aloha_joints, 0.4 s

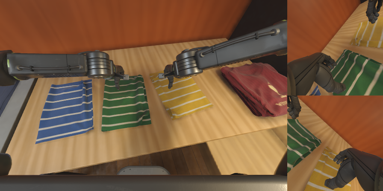R joints -59 147 46 121 56 -50 96, 503 -111 913, -1 -1 -100, 99 11 -1, 53, tips 12 6 104, 18 72 105, 3 72 105, -11 73 102, -23 75 92. L joints 95 45 -103 122 51 -70 80, 499 110 911, -1 0 -100, -99 12 1, 54, tips 13 -6 104, 18 -73 105, 3 -72 105, -11 -73 102, -23 -75 92. Torso joints 668. Base. Head 0 54. Camera 127 2 1328, 58 0 -82, 0 -100 0
[1.663, 0.779, -1.806, 2.123, 0.893, -1.213, 1.395, 0.67, 0.013, -0.006, 0.104, 0.018, -0.073, 0.105, 0.003, -0.072, 0.105, -0.011, -0.073, 0.102, -0.023, -0.075, 0.092, -1.022, 2.559, 0.794, 2.109, 0.981, -0.875, 1.669, 0.66, 0.012, 0.006, 0.104, 0.018, 0.072, 0.105, 0.003, 0.072, 0.105, -0.011, 0.073, 0.102, -0.023, 0.075, 0.092, 0.668, 0.000, 0.000, 0.000, -0.001, 0.950]

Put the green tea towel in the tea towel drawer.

[1.663, 0.775, -1.806, 2.121, 0.894, -1.215, 1.395, 0.67, 0.013, -0.006, 0.104, 0.018, -0.072, 0.105, 0.003, -0.072, 0.105, -0.010, -0.072, 0.102, -0.023, -0.075, 0.092, -1.023, 2.557, 0.793, 2.109, 0.979, -0.873, 1.668, 0.67, 0.012, 0.007, 0.104, 0.018, 0.072, 0.105, 0.003, 0.072, 0.105, -0.011, 0.073, 0.102, -0.023, 0.075, 0.092, 0.668, -0.006, 0.011, 0.108, -0.002, 0.949]
